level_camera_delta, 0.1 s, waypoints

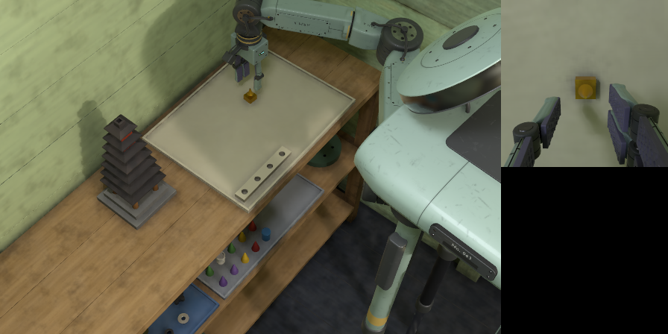R -12 1405 1301, 0 100 -1, -70 1 71, 45. Base. Camera 2247, -1 81 58, 100 1 0

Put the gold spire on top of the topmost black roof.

R501504502500500500500 B500500500
